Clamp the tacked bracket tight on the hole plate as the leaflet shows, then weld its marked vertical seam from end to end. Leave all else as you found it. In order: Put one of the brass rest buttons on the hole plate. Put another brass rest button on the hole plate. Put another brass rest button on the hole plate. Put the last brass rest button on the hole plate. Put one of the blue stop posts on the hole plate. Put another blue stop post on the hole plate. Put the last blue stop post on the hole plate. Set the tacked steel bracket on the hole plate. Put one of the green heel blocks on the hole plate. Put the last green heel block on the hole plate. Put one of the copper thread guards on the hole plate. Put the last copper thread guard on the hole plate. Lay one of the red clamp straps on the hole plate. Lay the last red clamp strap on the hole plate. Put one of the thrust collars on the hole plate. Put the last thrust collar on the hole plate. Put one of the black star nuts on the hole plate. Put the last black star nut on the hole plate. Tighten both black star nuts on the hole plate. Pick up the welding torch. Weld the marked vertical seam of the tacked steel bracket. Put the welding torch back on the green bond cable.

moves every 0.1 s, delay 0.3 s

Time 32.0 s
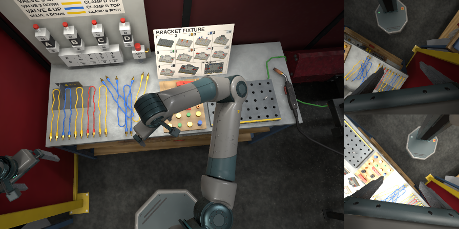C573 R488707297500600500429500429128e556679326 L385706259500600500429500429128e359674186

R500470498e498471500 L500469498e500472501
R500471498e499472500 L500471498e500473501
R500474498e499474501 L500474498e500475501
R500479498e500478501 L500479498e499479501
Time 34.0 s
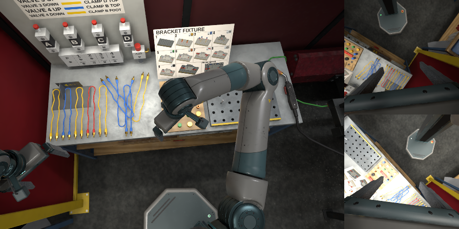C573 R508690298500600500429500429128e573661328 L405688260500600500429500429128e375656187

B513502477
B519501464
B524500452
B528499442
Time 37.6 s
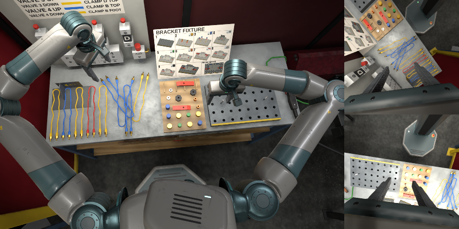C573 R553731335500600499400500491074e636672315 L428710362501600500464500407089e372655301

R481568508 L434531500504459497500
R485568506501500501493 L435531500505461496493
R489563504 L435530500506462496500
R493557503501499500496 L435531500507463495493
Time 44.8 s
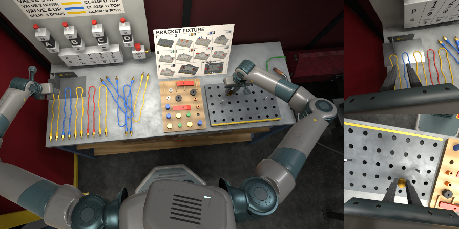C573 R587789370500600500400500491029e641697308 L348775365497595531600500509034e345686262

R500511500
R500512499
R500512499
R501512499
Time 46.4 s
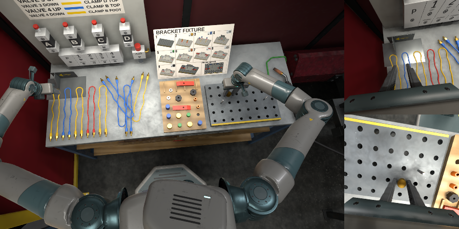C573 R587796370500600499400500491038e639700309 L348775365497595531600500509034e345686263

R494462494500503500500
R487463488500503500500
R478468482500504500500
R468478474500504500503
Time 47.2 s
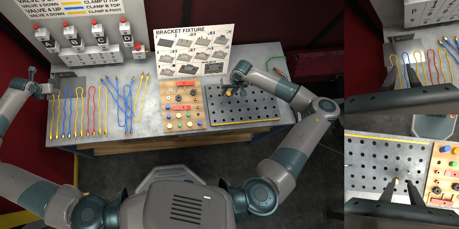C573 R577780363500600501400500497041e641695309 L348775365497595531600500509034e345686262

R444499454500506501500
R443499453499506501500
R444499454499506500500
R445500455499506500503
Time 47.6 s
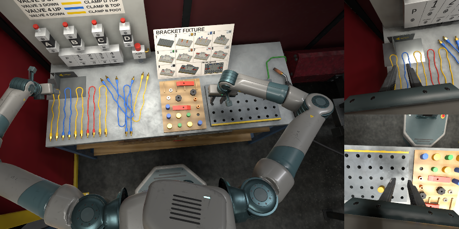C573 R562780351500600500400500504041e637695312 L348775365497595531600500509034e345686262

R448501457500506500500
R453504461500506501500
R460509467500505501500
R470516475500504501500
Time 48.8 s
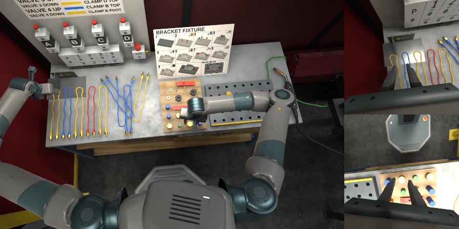C573 R529789326500600500401500517044e614711325 L348775365497595531600500509034e345686262

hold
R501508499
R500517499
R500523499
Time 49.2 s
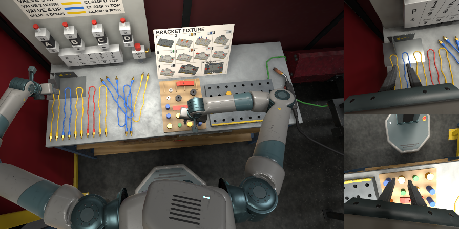C573 R529790326500600500402500517044e614712324 L348775365497595531600500509034e345686262

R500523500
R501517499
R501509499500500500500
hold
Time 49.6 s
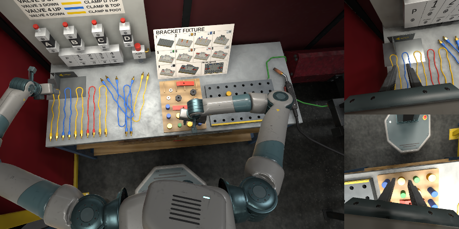C573 R529795326500600500402500517044e613714324 L348775365497595531600500509034e345686262

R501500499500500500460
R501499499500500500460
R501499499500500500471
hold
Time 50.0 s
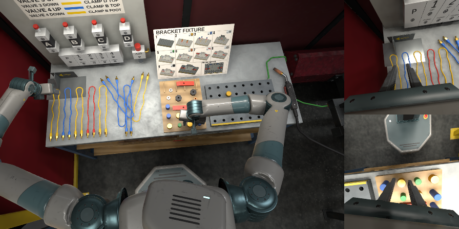C573 R529798326500600500402500517029e613716323 L348775365497595531600500509034e345686262

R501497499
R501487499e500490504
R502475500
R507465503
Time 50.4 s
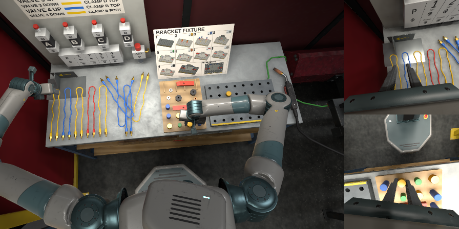C573 R529798326500600500402500517029e613716323 L348775365497595531600500509034e345686262

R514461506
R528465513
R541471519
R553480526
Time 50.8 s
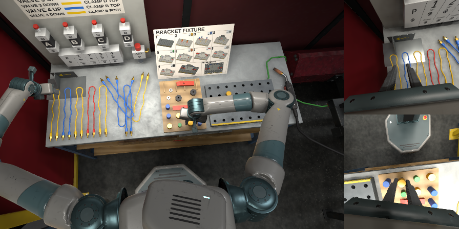C573 R531789327500600500402500517029e615710324 L348775365497595531600500509034e345685262

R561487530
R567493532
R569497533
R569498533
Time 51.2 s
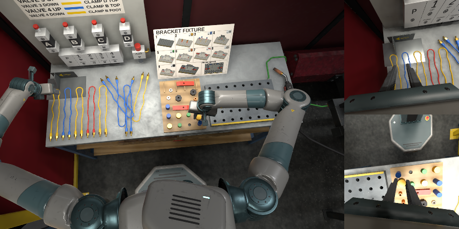C573 R542782333500600500402500517029e624704321 L348775365497595531600500509034e345685262

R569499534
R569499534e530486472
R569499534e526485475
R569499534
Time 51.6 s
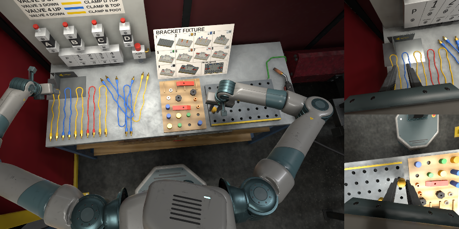C573 R563781343500600499402500517029e638698310 L348775365497595531600500509034e345686262

R569499533
R569499533
R569498533
R567499533
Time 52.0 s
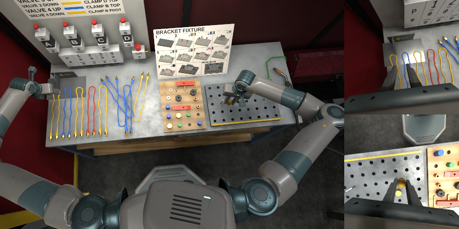C573 R587782355500600499401500517029e649693300 L348775365497595531600500509034e345686262

R564501532
R557504528
R550506524
R538511517
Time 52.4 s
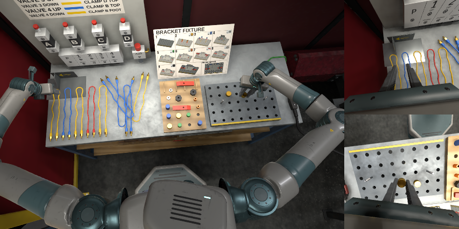C573 R606782364499600499402500517029e652692296 L348775365497595531600500509034e345686262

R527515511
R515516506
R507514503
R502510500
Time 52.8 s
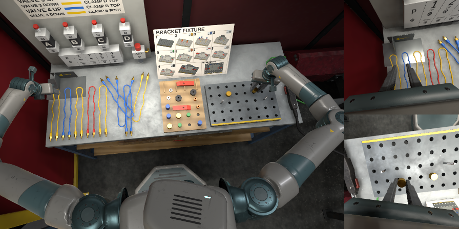C573 R622785372500600499402500517029e652693296 L348775365497595531600500509034e345686262

R500506499
hold
hold
hold
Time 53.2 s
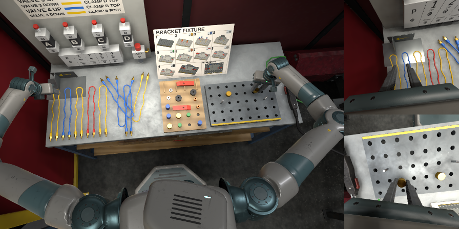C573 R624789373500600500402500517029e651694297 L348775365497595531600500509034e345686262

hold
hold
hold
hold
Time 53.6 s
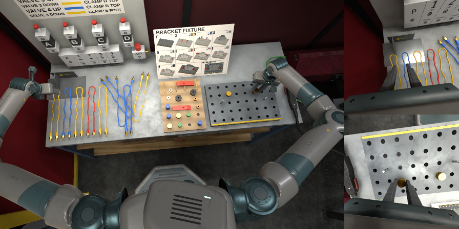C573 R624789373500600500402500517029e651695297 L348775365497595531600500509034e345686262

hold
R499502499
R499506499
R499511499e495503506
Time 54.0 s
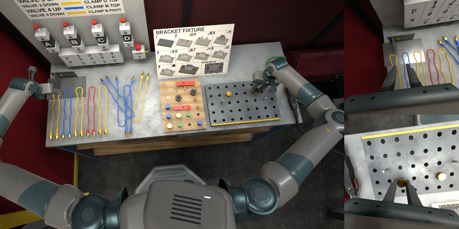C573 R624789373500600500402500517029e651695297 L348775365497595531600500509034e345686262

R500512499
R500512499
R500511499
R500508499
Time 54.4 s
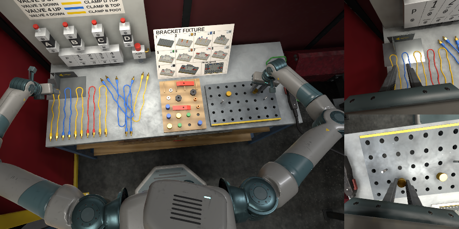C573 R624792373500600500402500517029e650696297 L348775365497595531600500509034e345686262

hold
hold
hold
hold
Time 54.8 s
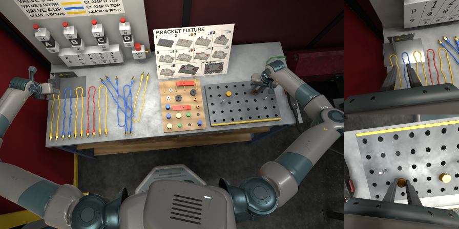C573 R624795373500600500402500517029e650697298 L348775365497595531600500509034e345686262

R500502499500500500515
R500502499500500500509
hold
hold
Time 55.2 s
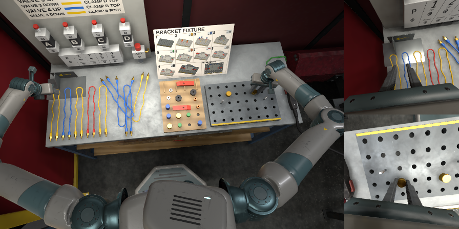C573 R624795373500600500402500517029e650697298 L348775365497595531600500509034e345686262

R500496499
R500486499
R500474499
R498464498
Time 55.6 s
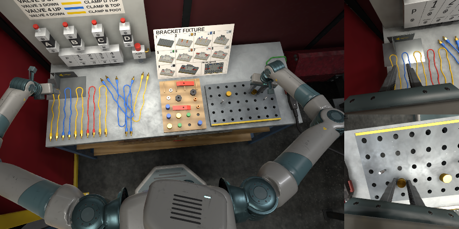C573 R624796373500600499402500517038e649697298 L348775365497595531600500509034e345686262

R495460497
R486465494
R476472491
R461483486
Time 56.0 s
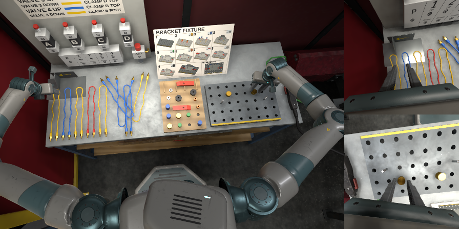C573 R623788373500600500402500517038e651694297 L348775365497595531600500509034e345686262

R448491482500500500503
R437496478
R431498476e486502518
R429499475
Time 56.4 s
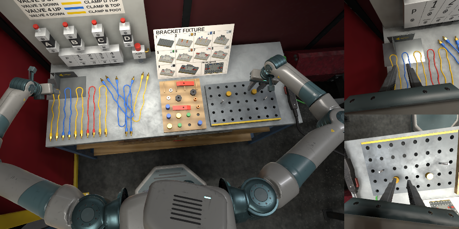C573 R615780370500600500402500517039e652691296 L348775365497595531600500509034e345686262

R429499475
R429500475
R430500475
R429499475
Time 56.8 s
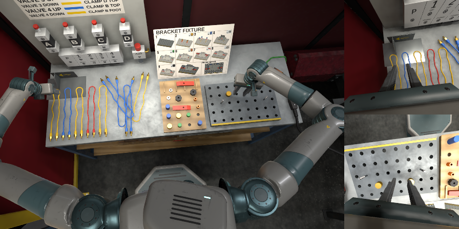C573 R591780363501600500402501517041e647692302 L348775365497595531600500509034e345686262

R429499475
R429499475e462510533
R429499475e458509534
R430499475
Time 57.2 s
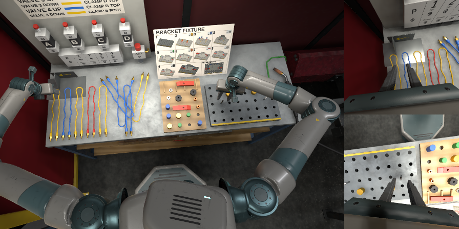C573 R571780356501600500402501517041e641694308 L348775365497595531600500509034e345686262

R429499475500499501503
R430499475
R431499476
R436499477
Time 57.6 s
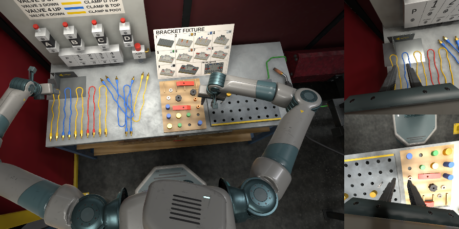C573 R549780349501600500402501518041e629698319 L348775365497595531600500509034e345686262

R442500479
R452505483
R462511486
R475519490
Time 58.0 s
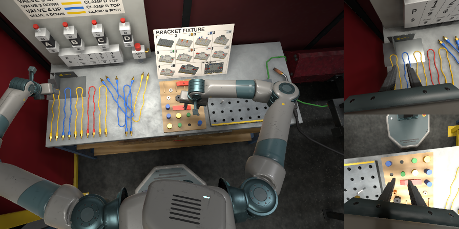C573 R527780342500600500401500517044e613702328 L348775365497595531600500509034e345686262

R485524493
R493523496
R497519498
hold
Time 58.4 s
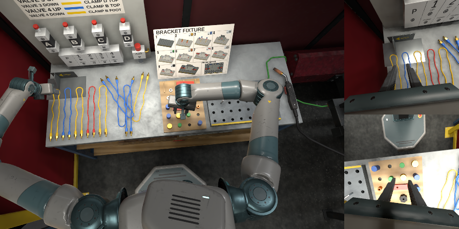C573 R515784338500600500401500517044e600706332 L348775365497595531600500509034e345686262

hold
hold
R501500499
hold
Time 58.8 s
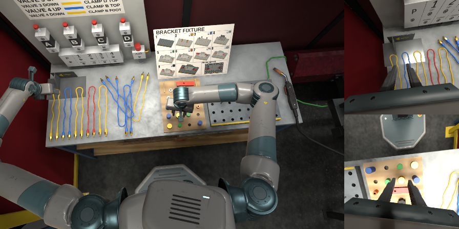C573 R514789338500600500401500517044e598710332 L348775365497595531600500509034e345686262

hold
hold
hold
hold
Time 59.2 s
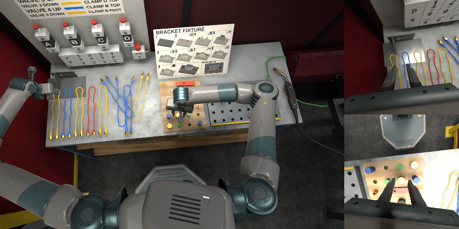C573 R514790338500600500401500517044e598710332 L348775365497595531600500509034e345686262

R502499499
hold
hold
hold
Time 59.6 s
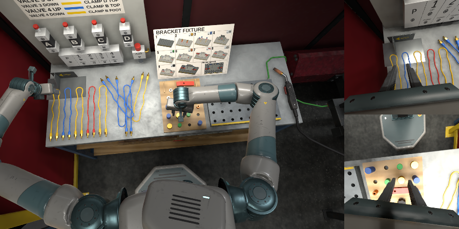C573 R514790338500600500401500517044e598710332 L348775365497595531600500509034e345686262

R501509500
R501518501500501500500
R501524501
R501523500
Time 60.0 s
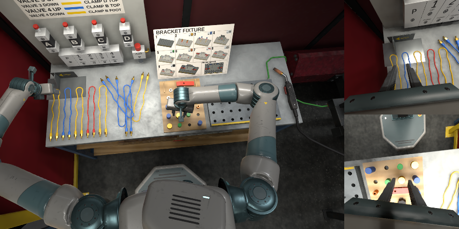C573 R514790338500600500401500517044e598710332 L348775365497595531600500509034e345686262

R501516500
hold
hold
R501500499500500500460
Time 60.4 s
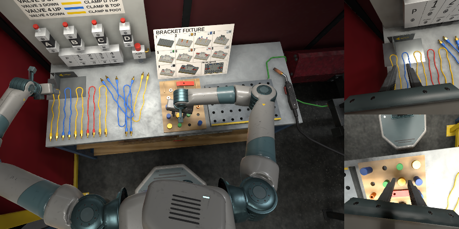C573 R514797338500600500402500517044e598714331 L348775365497595531600500509034e345686262

R501499499500500500460
R501499499500500500470
hold
R501497500
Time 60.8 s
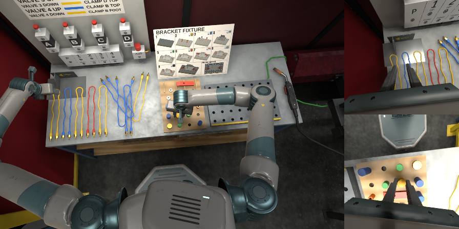C573 R514798338500600500402500517029e598715330 L348775365497595531600500509034e345686262

R501487500
R502474500
R506459500
R513451501
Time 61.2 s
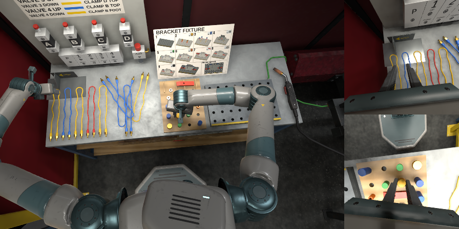C573 R514798338500600500402500517029e598715330 L348775365497595531600500509034e345686262

R524449505
R536454508
R549462512
R560471515
